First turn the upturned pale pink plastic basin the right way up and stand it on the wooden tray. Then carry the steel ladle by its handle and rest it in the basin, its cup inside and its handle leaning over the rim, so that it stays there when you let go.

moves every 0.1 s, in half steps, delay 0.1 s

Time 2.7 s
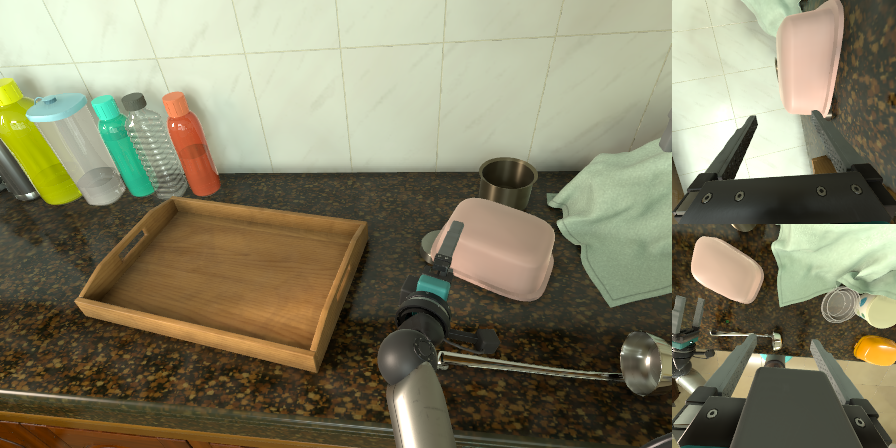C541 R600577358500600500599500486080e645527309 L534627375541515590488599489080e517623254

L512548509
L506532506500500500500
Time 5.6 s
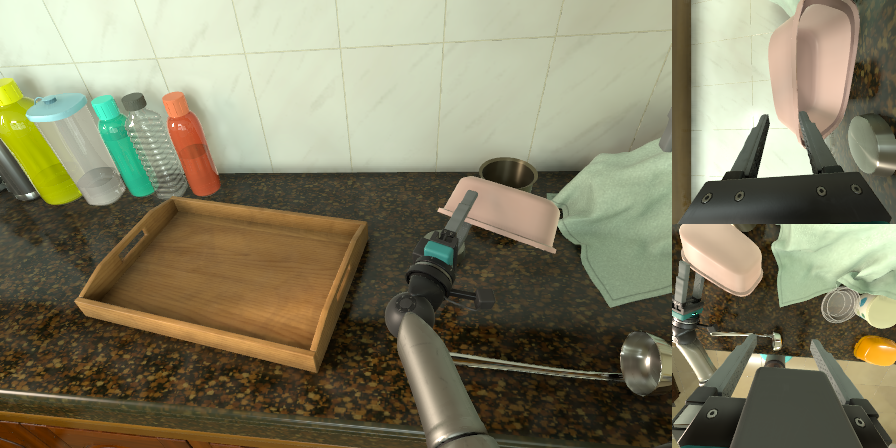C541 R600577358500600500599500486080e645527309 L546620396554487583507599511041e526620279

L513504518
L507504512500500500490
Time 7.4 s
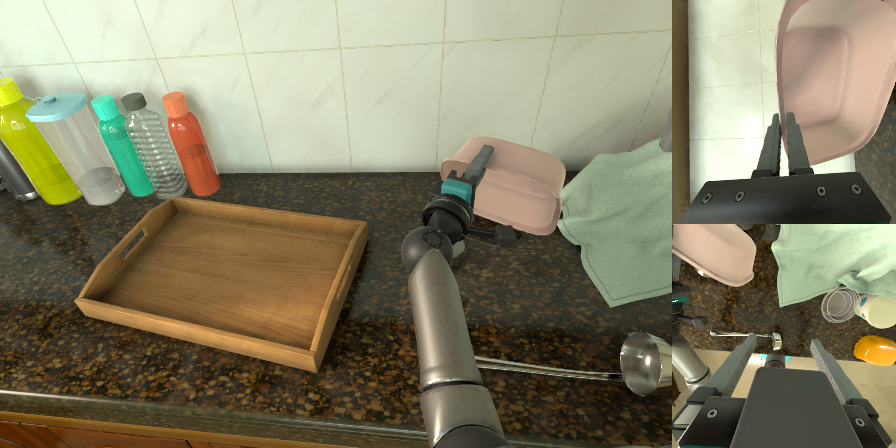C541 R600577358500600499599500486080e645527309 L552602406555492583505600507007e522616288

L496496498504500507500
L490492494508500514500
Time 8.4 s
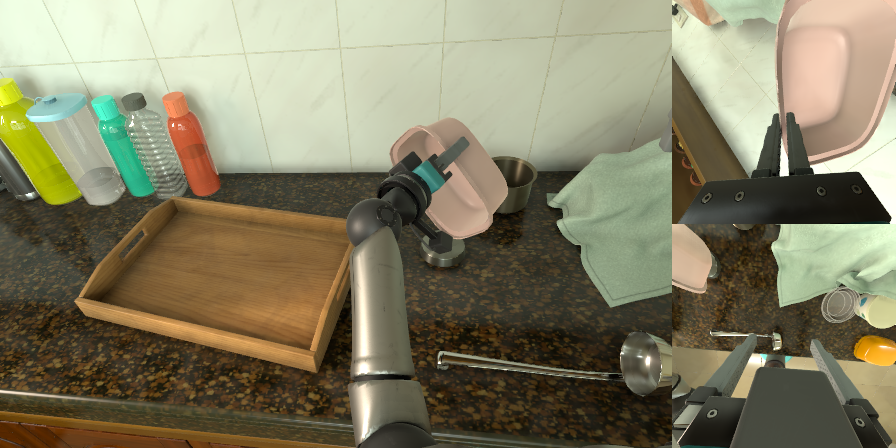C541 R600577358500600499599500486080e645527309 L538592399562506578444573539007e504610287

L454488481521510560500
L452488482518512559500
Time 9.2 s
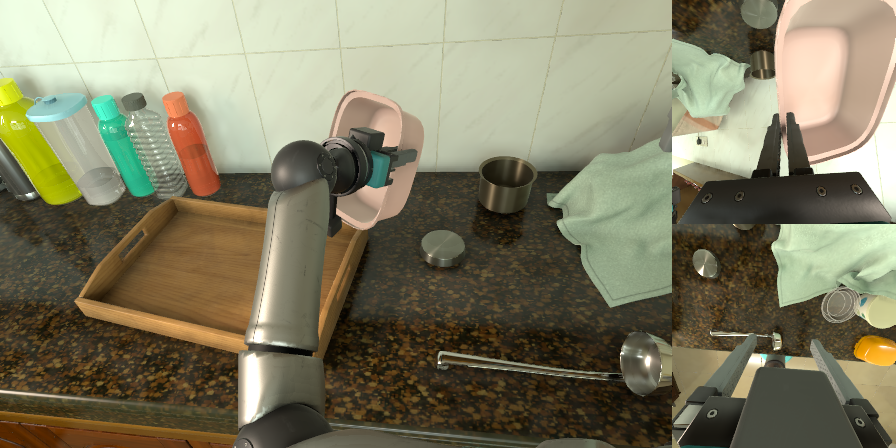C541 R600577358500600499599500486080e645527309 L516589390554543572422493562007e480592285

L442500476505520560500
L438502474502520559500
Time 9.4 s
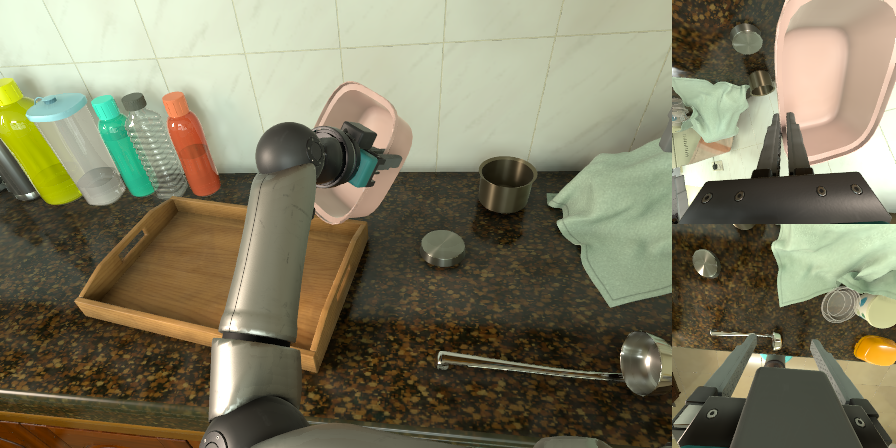C541 R600577358500600499599500486080e645527309 L510588387548553570430475567007e476587284

L434504471499520558500
L429504470497522558500
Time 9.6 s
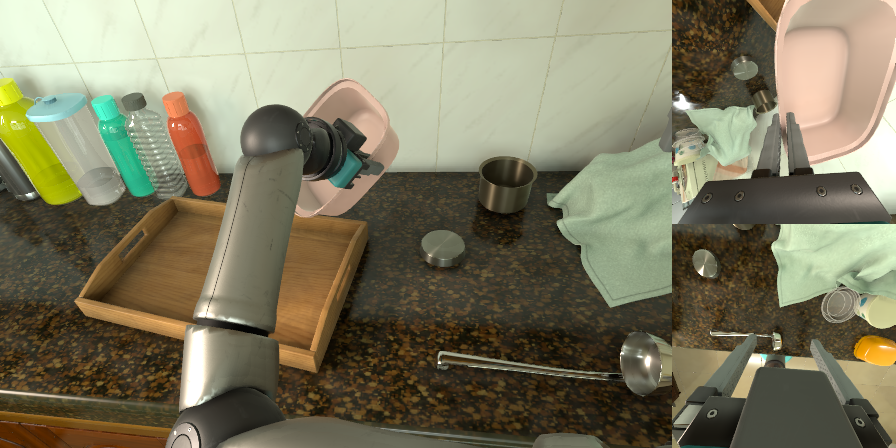C541 R600577358500600499599500486080e645527309 L503589384540563567443460572007e472581283

L423508468493524555500
L417514465489526553500
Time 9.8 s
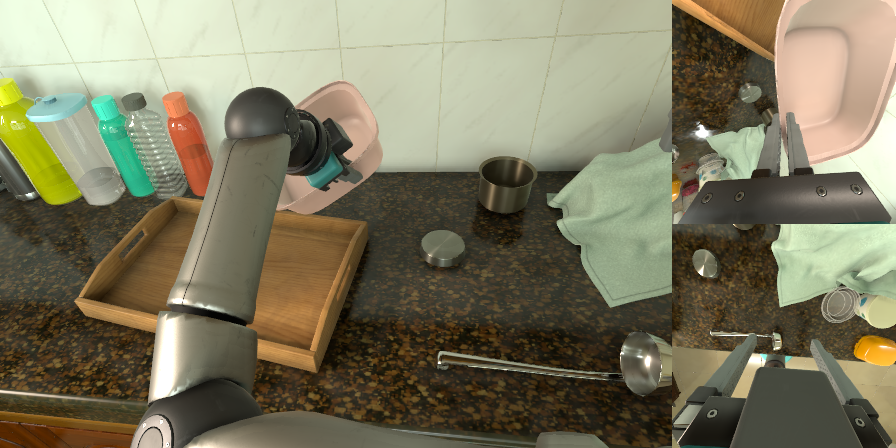C541 R600577358500600499599500486080e645527309 L495590380531572563459451577007e469575282

L412522461487528549500
L407530457482530545500
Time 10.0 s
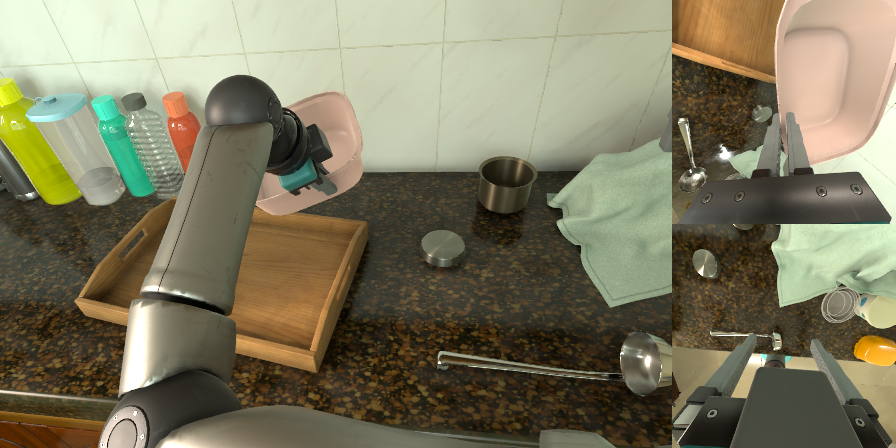C541 R600577358500600499599500486080e645527309 L486591376522580556477448582007e467570280

L406544455478532538500
L410556458476532530500
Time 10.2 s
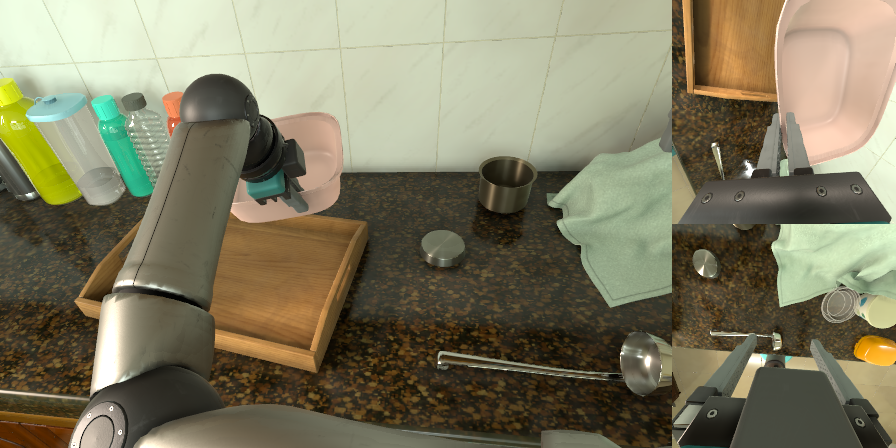C541 R600577358500600499599500486080e645527309 L478594373516585550491450586007e465565279

L420572459475532521500
L433580465477530511500
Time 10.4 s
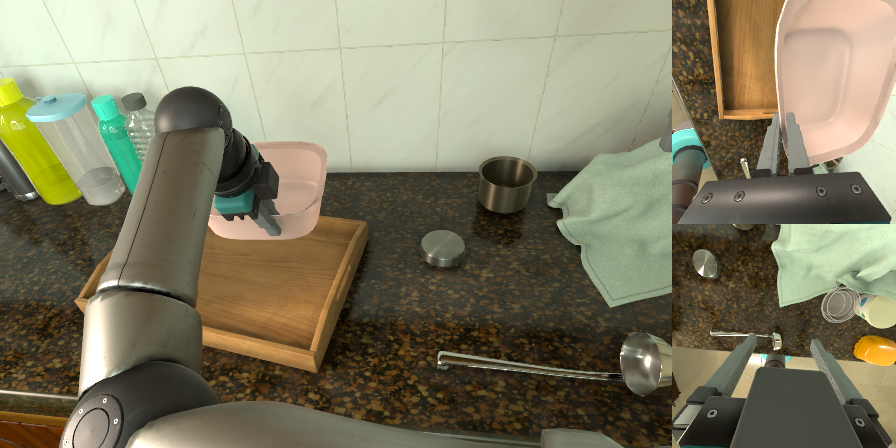C541 R600577358500600499599500486080e645527309 L468600368511591541507458591007e465564278

L449586472480524505500
L463584480485518502500
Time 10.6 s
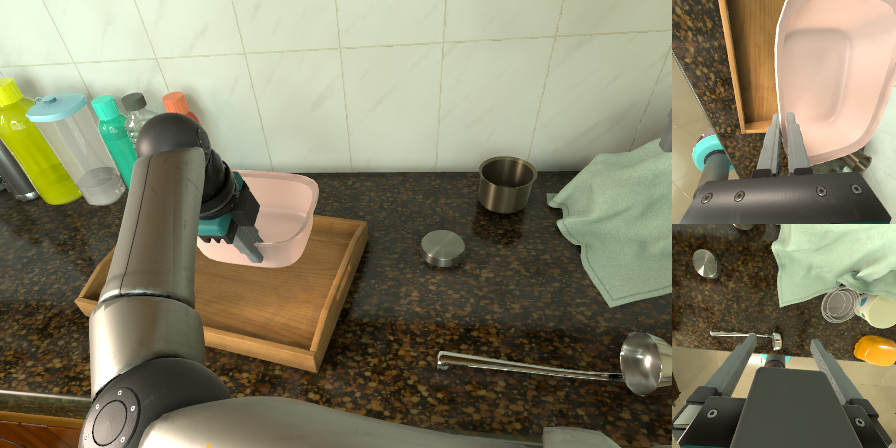C541 R600577358500600500599500486080e645527309 L460609364512594531520467593007e466566280

L477576488489510502500
L487562494
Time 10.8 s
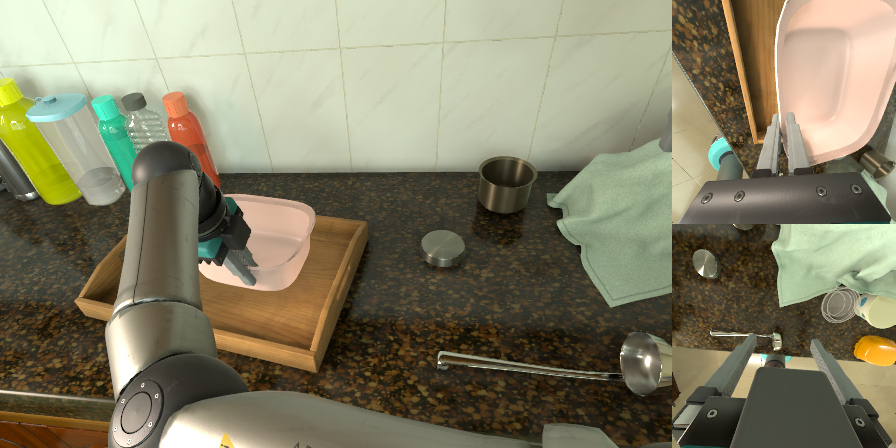C541 R600577358500600500599500486080e645527309 L455621361514596523527474593007e468569283

L494542497
L496526498
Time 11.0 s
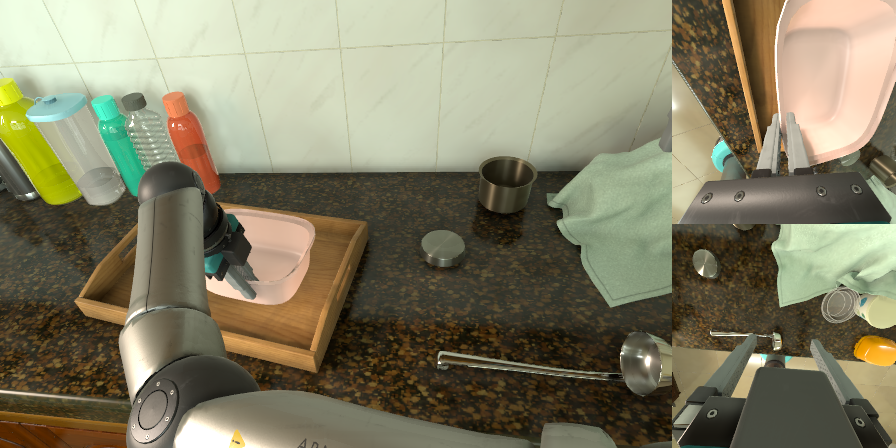C541 R600577358500600499599500486080e645527309 L454627361513597521528476593007e469572284

L497510499
hold
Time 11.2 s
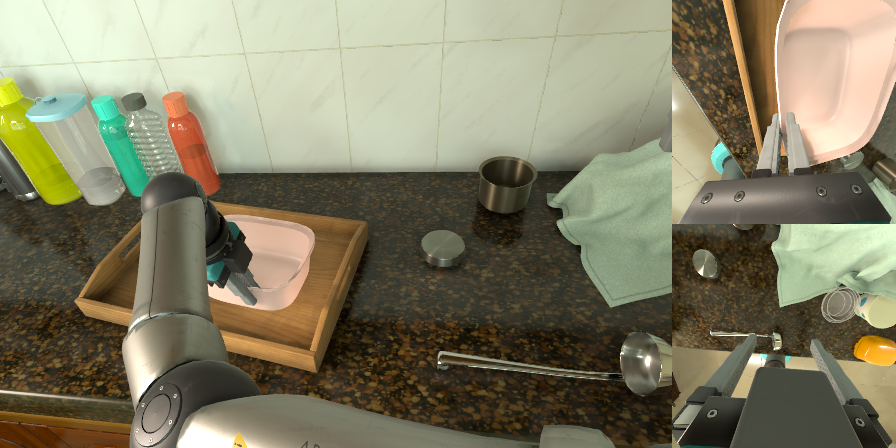C541 R600577358500600499599500486080e645527309 L454629360513597522528476593007e469573284

L498498501
hold
L500502500
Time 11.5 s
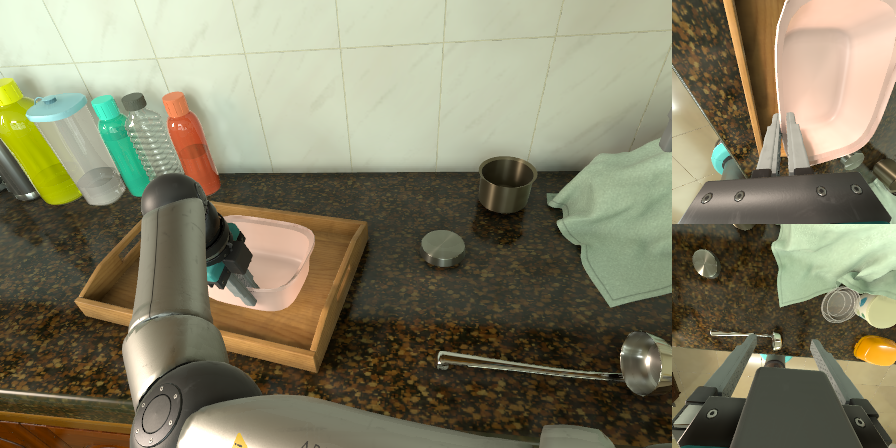C541 R600577358500600499599500486080e645527309 L454629360513597522528475593007e469573284

L501508502498500501500
L503514501497498502500
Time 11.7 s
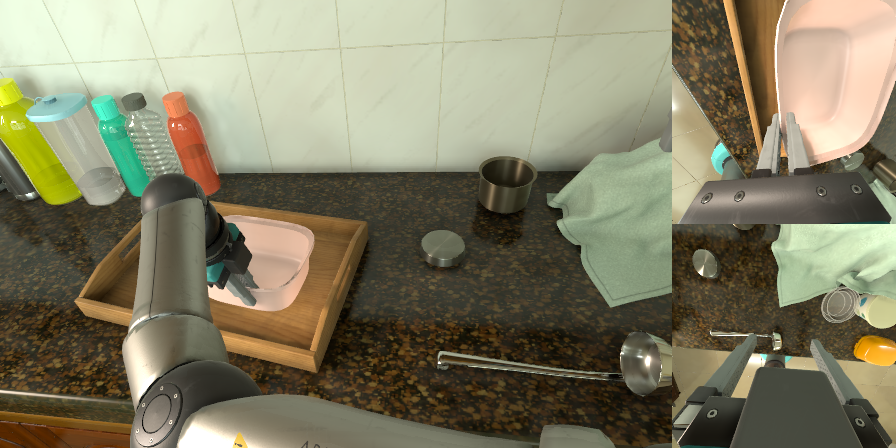C541 R600577358500600499599500486080e645527309 L454630360513597522528476593007e469573284

L502524499497496502500
L502532499495496503500
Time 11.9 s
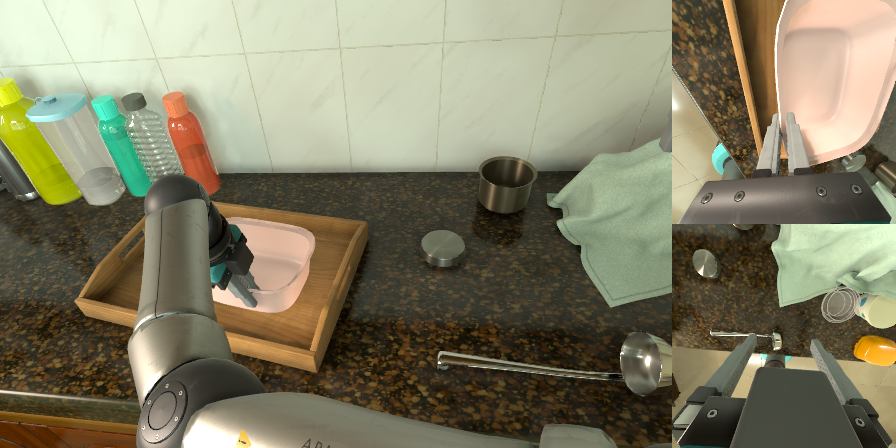C541 R600577358500600499599500486080e645527309 L454631361512597521528477593007e470574285

L502530499495496503500
L503524501497498502500
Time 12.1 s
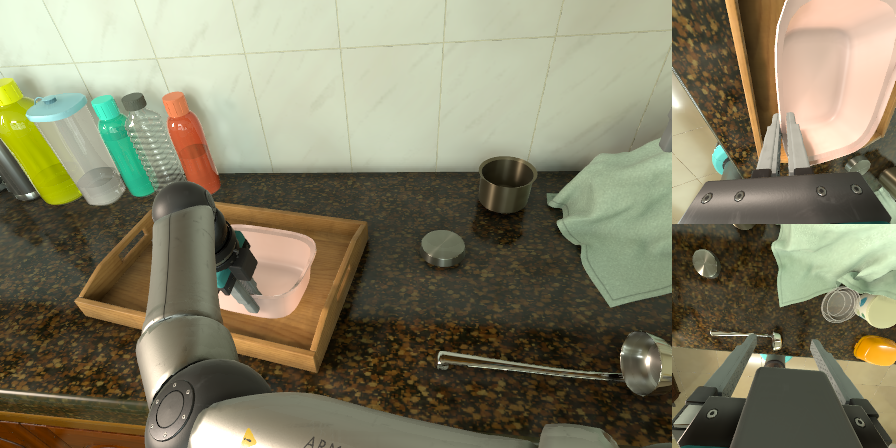C541 R600577358500600500599500486080e645527309 L454635360511598518526479594007e471575286

L500518500
L499510498
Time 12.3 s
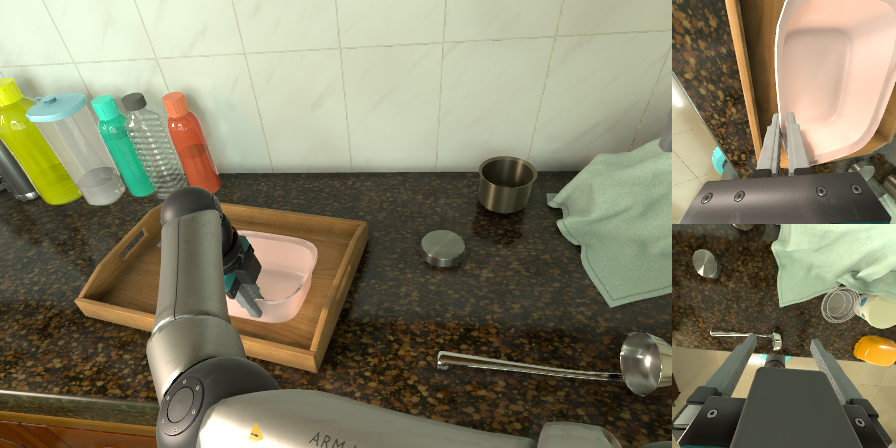C541 R600577358500600499599500486080e645527309 L454637360510598517525481595007e472576287

L499506498
hold
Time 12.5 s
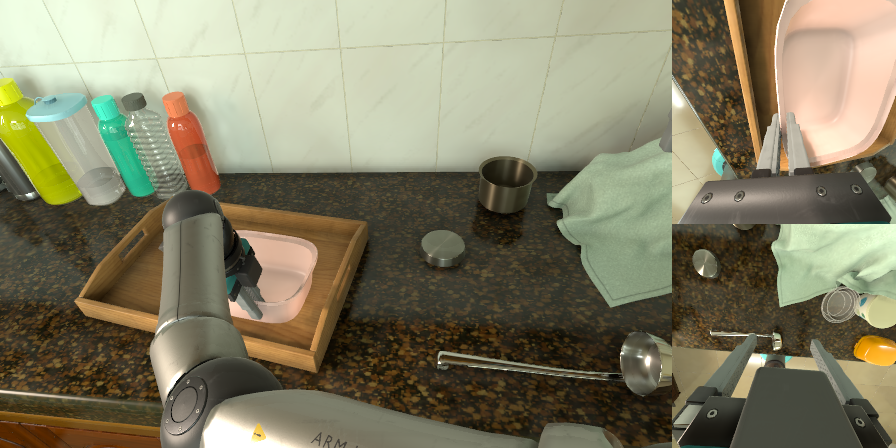C541 R600577358500600500599500486080e645527309 L454638360510598517525481595007e472577287

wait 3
L500502500498500501512
hold
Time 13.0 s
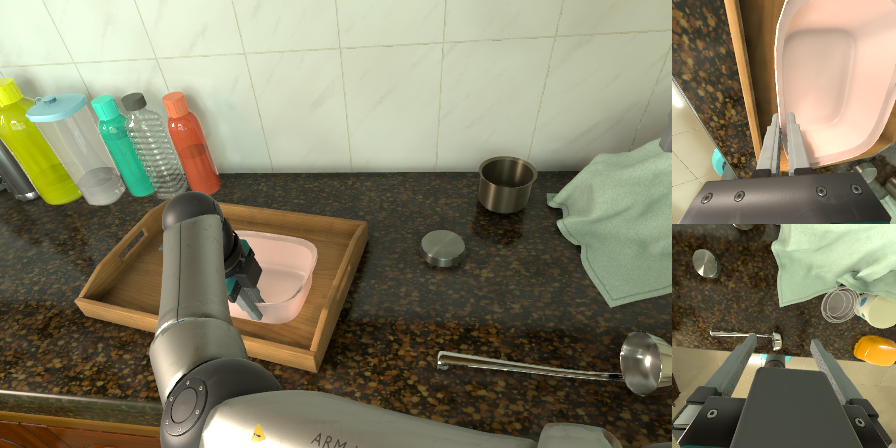C541 R600577358500600499599500486080e645527309 L454639360510598517525481595007e472577287

hold
L500500500
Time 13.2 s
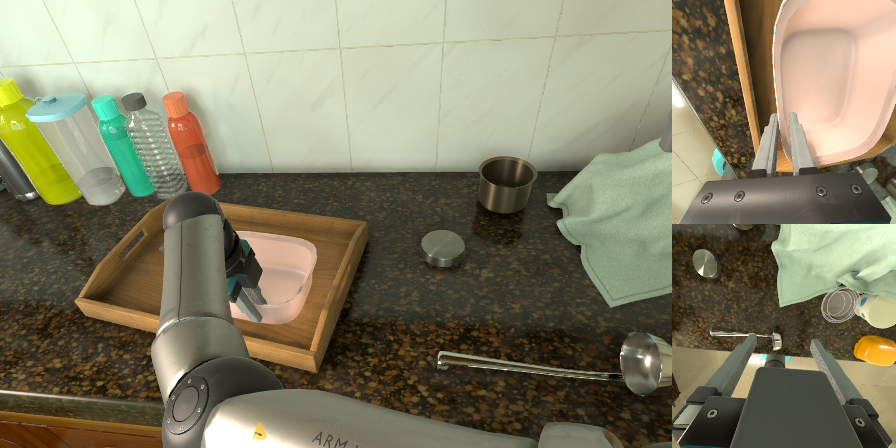C541 R600577358500600499599500486080e645527309 L454639360510598517525481595018e472577287

L500500500500500500511
hold
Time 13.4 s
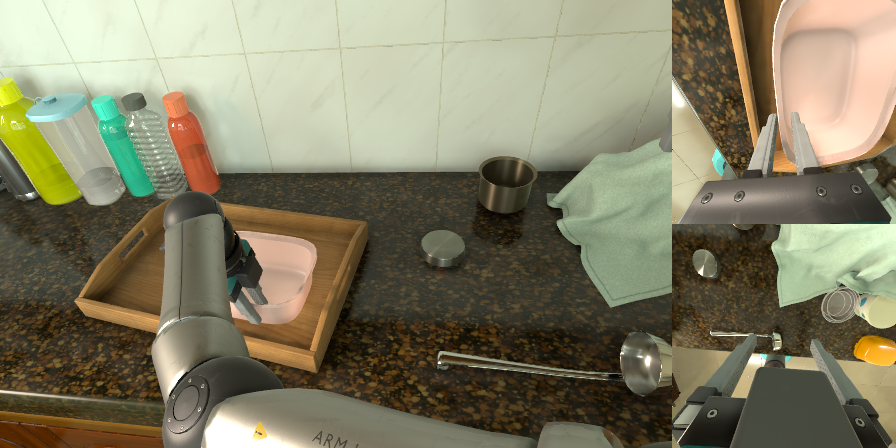C541 R600577358500600499599500486080e645527309 L454639360510598517525481595019e472577287

hold
hold
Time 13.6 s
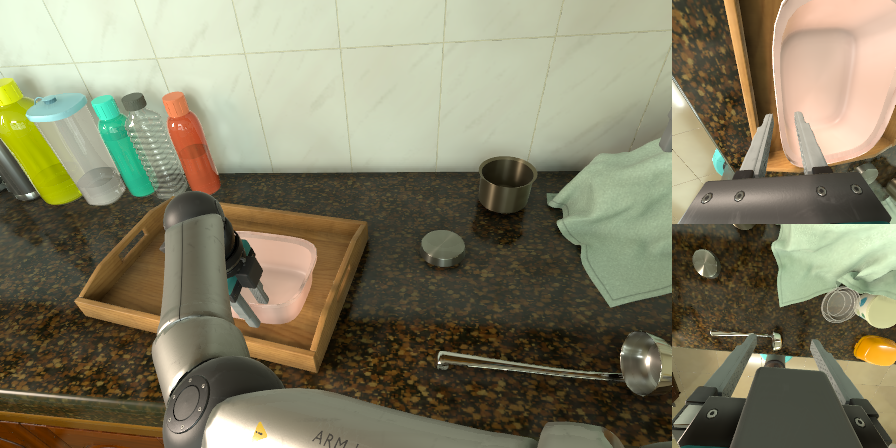C541 R600577358500600499599500486080e645527309 L454639360510598517525481595030e472577287

L499492498
L498480497
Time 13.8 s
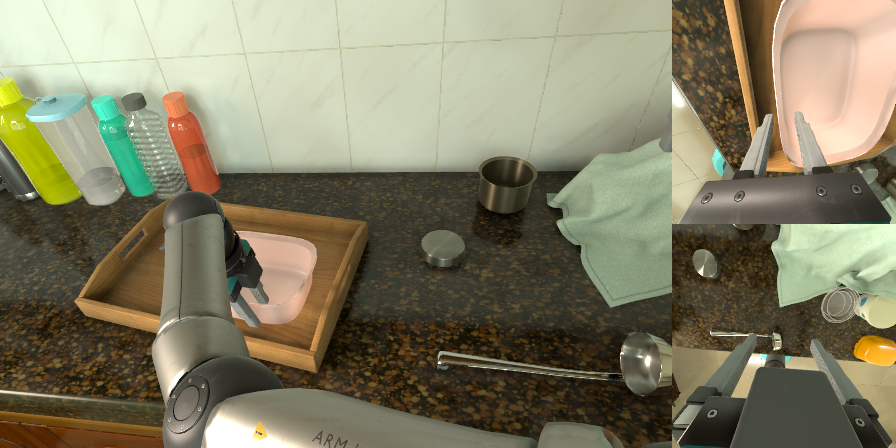C541 R600577358500600499599500486080e645527309 L454639360510598517525481595030e472577287

L496462493
L495444491
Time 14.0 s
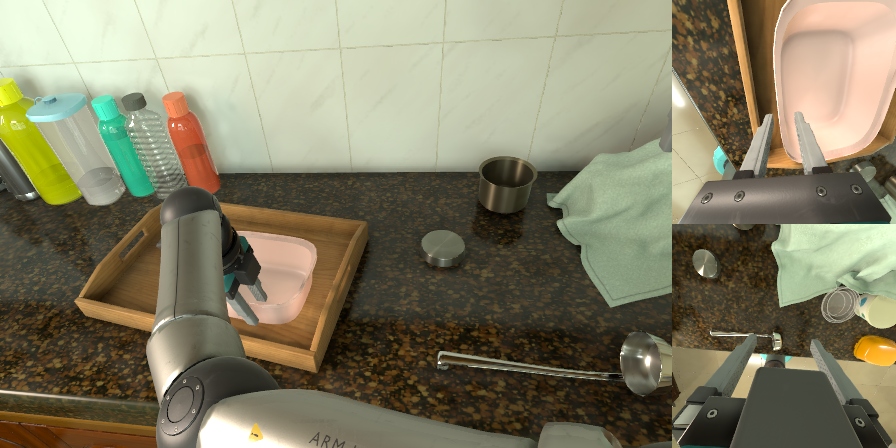C541 R600577358500600499599500486080e645527309 L454636360510598517525481595030e472576286

L502434487500496500507
L516434484498488501500
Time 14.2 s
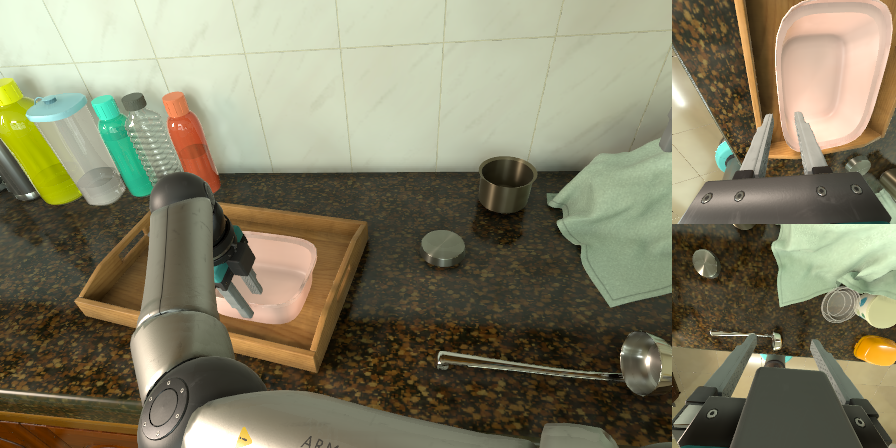C541 R600577358500600499599500486080e645527309 L454629359509598517525481595030e470573285

L538444482495476503510
L562456482493464500500
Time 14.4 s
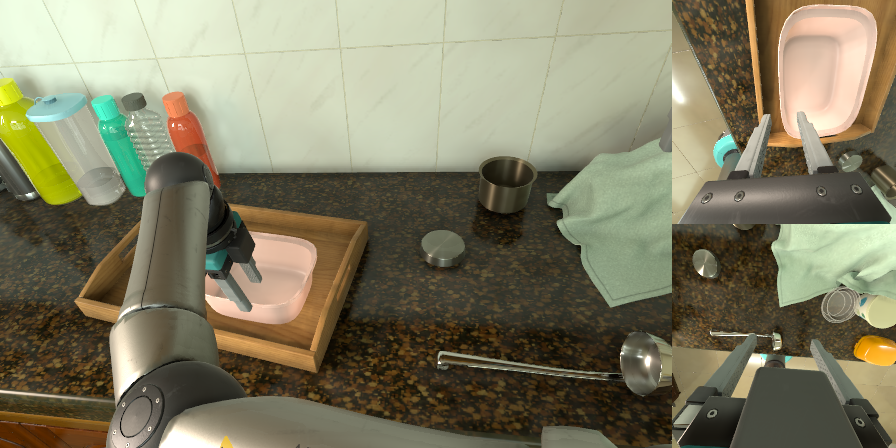C541 R600577358500600499599500486080e645527309 L456622357507598517519482597042e468570282

L577468480493454495500
L581478480492446491500
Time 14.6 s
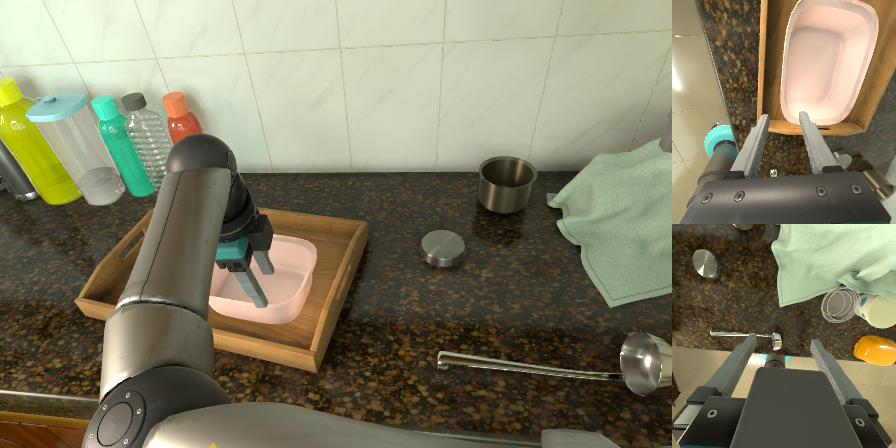C541 R600577358500600499599500486080e645527309 L464618355505599515504485599044e466567280

L579484481492444486500
L578488482492442482500
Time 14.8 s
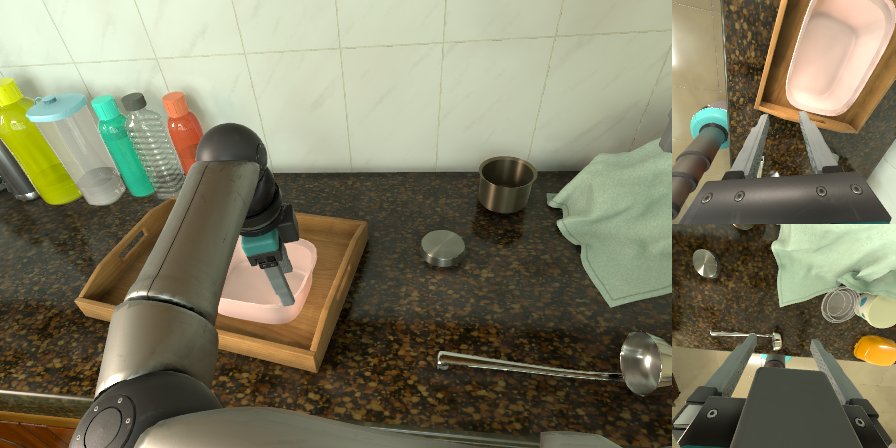C541 R600577358500600499599500486080e645527309 L473616353506599514484488598044e465566278

L576492483491442477500
L573496485490444476500
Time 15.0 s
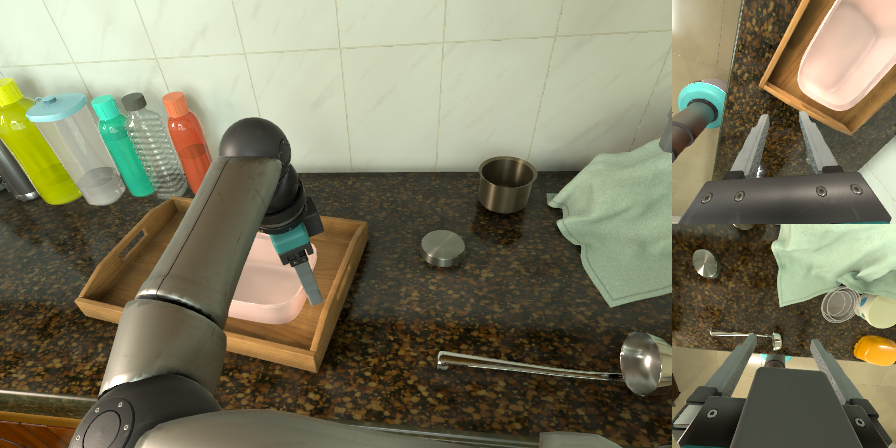C541 R600577358500600499599500486080e645527309 L479614351509599513467491594044e465566278

L568496486489444477500
L566498487484446477500
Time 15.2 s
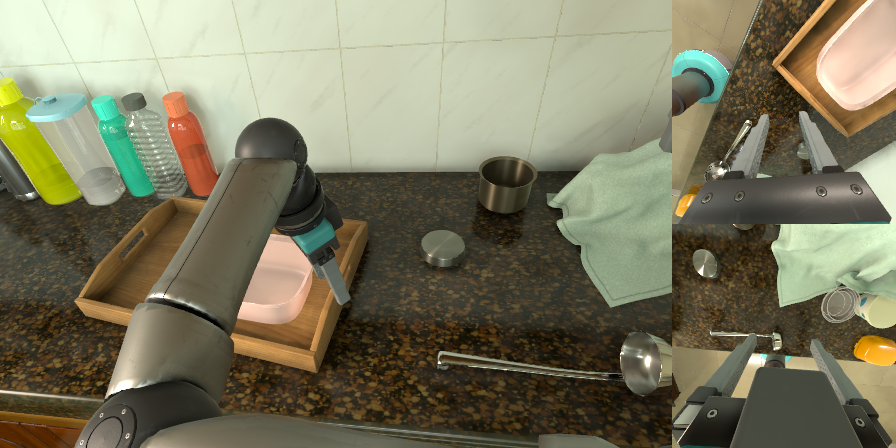C541 R600577358500600499599500486080e645527309 L487614350515598512448498585044e465567277

L566500487481446476500
L564502486481446476500
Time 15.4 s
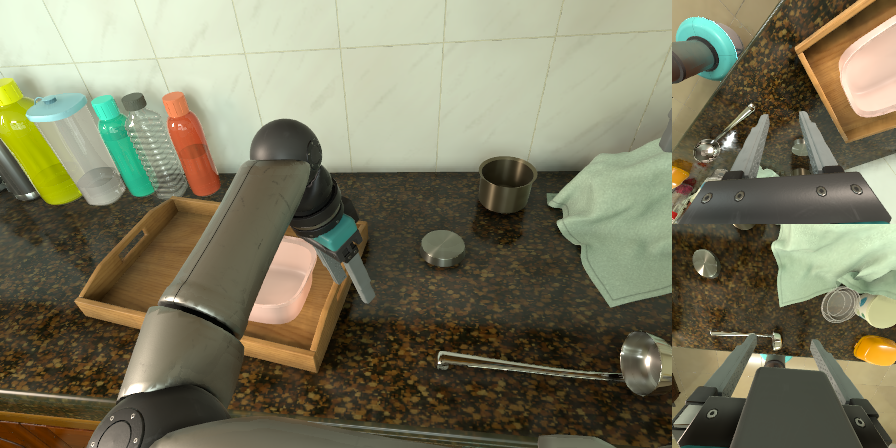C541 R600577358500600499599500486080e645527309 L495614348521597510432507573044e466569278

L564502486480446477500
L561502485477448476500
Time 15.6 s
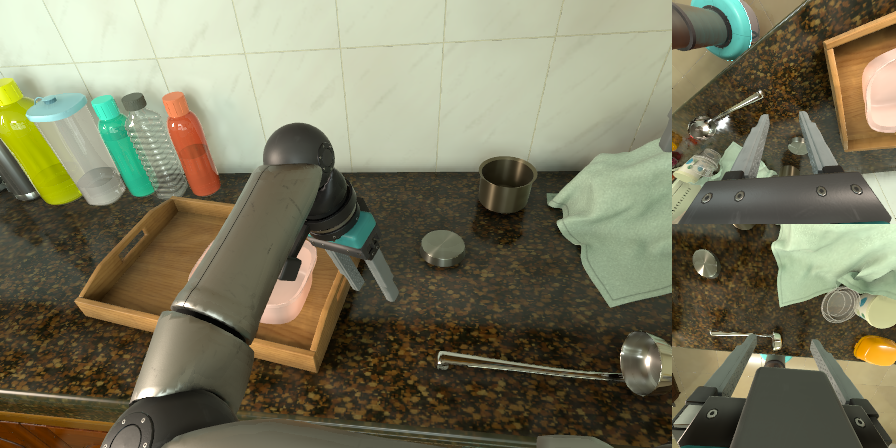C541 R600577358500600499599500486080e645527309 L503614346530595508417522552044e467571278

L557506487474450476500
L556506488472450477500
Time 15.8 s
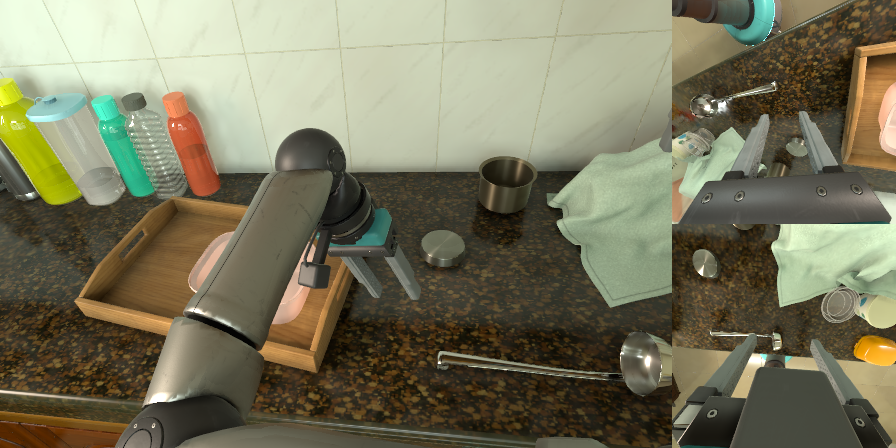C541 R600577358500600499599500486080e645527309 L510614345537593506411533532044e467573278

L556508488469452479500
L555508486467452480500
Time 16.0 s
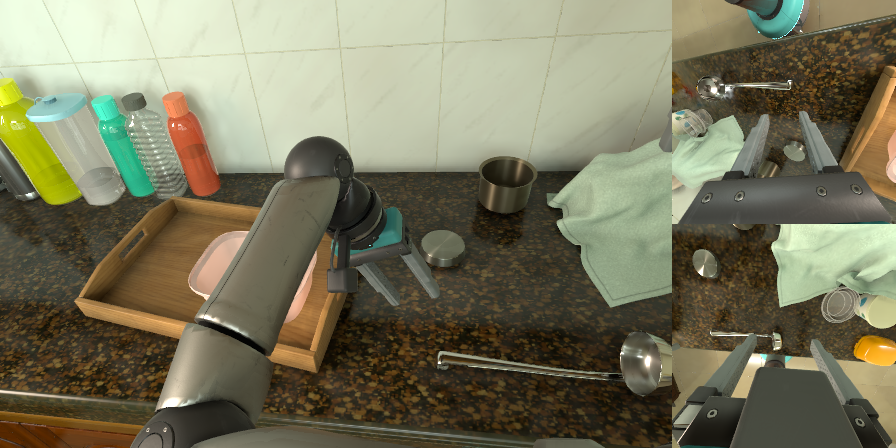C541 R600577358500600499599500486080e645527309 L516615343544590504411543511044e468576279

L551508488467454480500
L548510488466456481500
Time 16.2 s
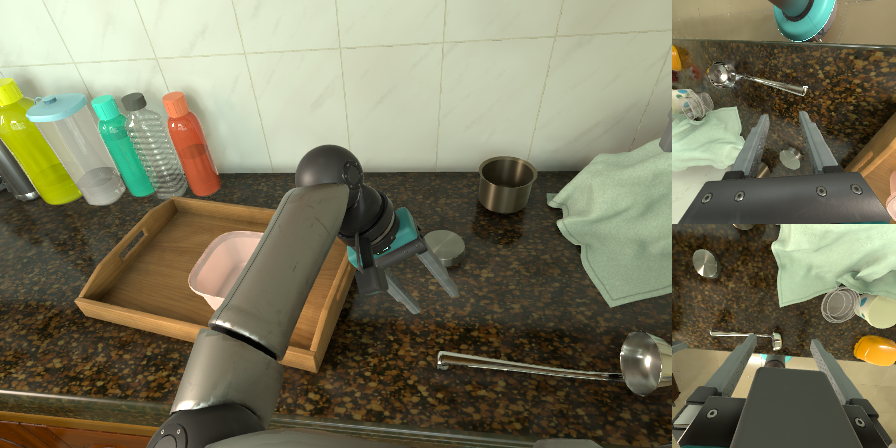C541 R600577358500600499599500486080e645527309 L521616343549587502413549495044e470579279

L548512488464456482500
L548512488459456482500
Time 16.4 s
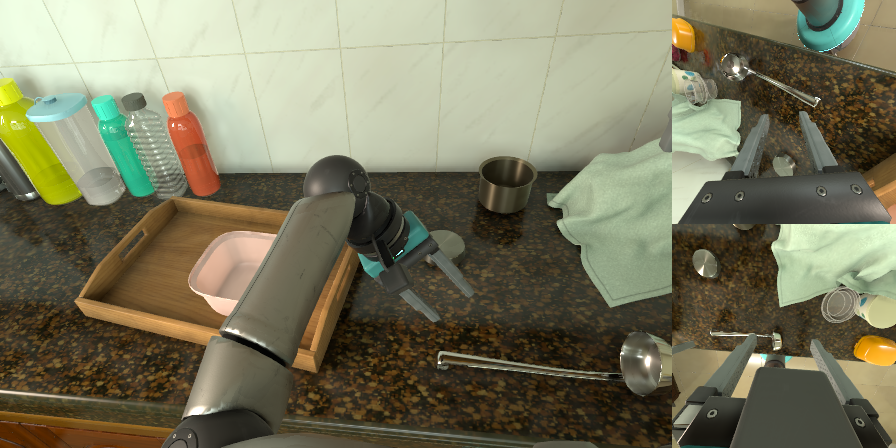C541 R600577358500600499599500486080e645527309 L526617341555583499419553474044e471581279

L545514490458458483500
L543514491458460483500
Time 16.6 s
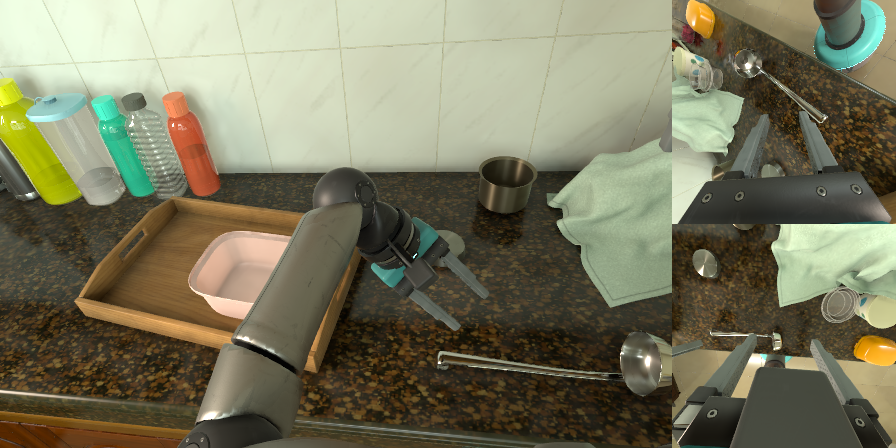C541 R600577358500600499599500486080e645527309 L532618340561579496429553453044e472584279

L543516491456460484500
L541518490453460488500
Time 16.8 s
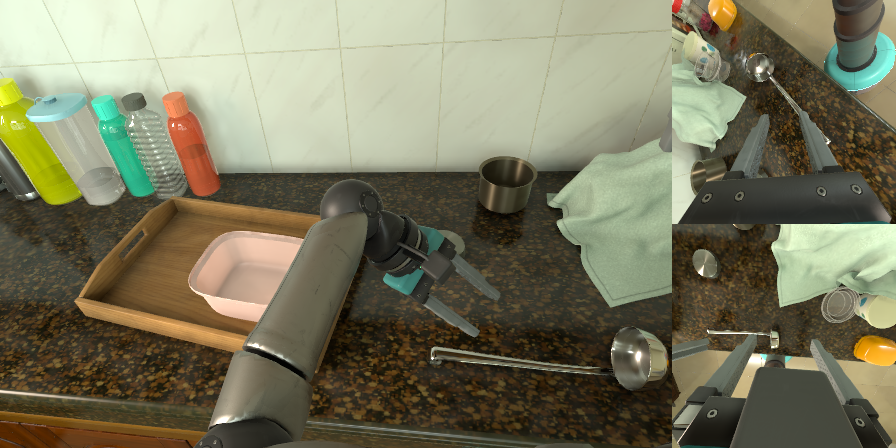C541 R600577358500600499599500486080e645527309 L537620339568573493444546431044e474586280

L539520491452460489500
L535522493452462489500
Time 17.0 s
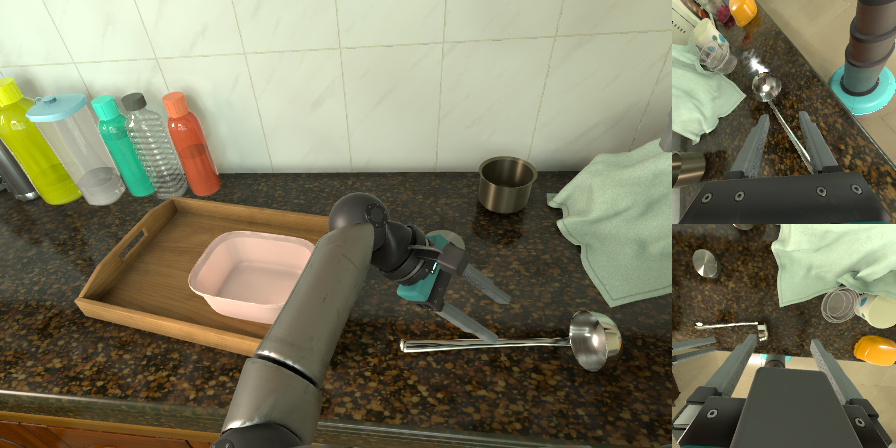C541 R600577358500600499599500486080e645527309 L542622338573568491458534416044e475589280

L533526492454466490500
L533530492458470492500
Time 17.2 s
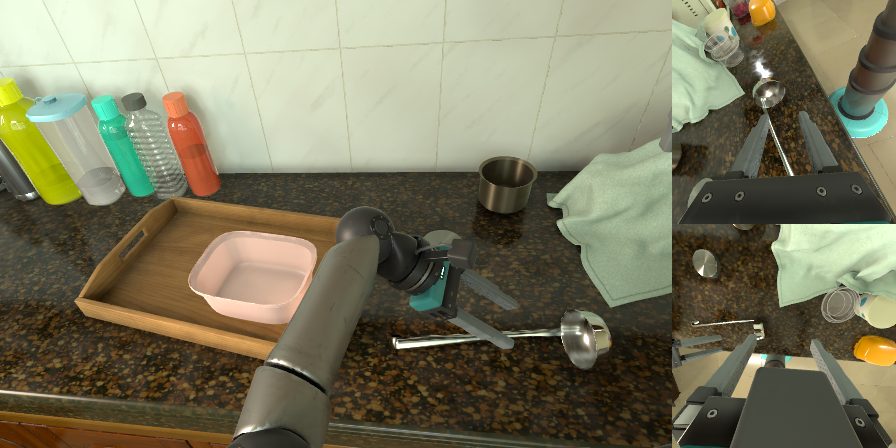C541 R600577358500600499599500486080e645527309 L546625337577563489471519406044e477591280

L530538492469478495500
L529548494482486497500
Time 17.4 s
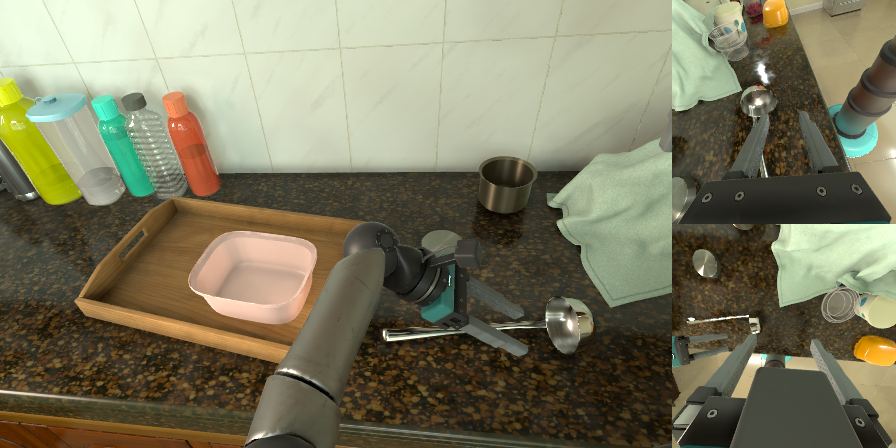C541 R600577358500600499599500486080e645527309 L549629336580559488482505402044e479594279

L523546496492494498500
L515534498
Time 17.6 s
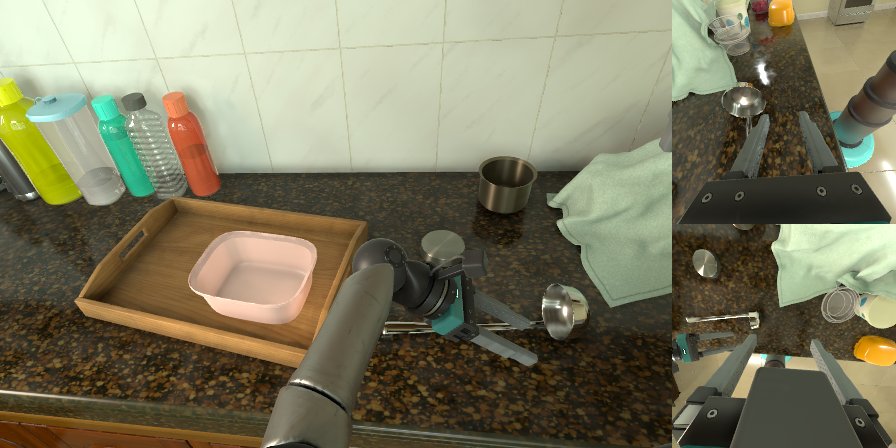C541 R600577358500600499599500486080e645527309 L552634335581558488486500401044e481597279

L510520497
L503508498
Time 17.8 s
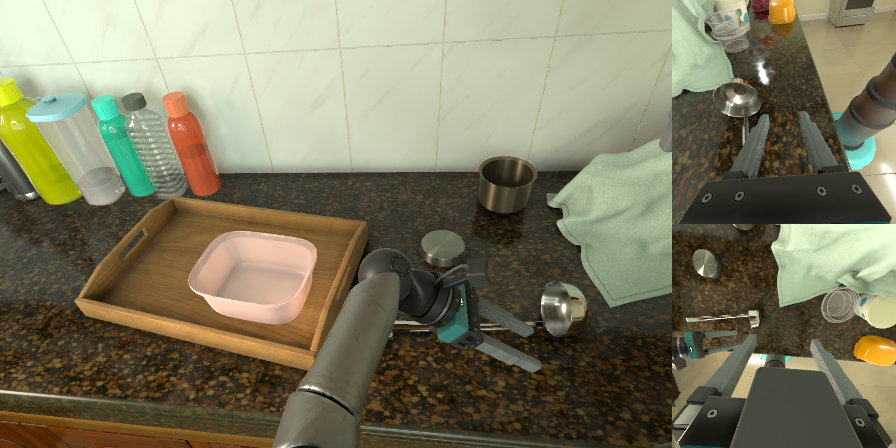C541 R600577358500600499599500486080e645527309 L554637335581557488486500401044e483599278

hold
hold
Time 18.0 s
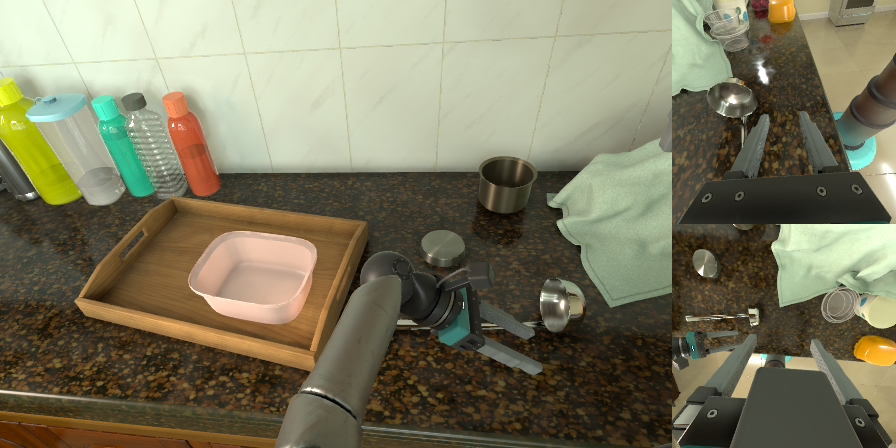C541 R600577358500600499599500486080e645527309 L554638335581557488486500401044e483599278

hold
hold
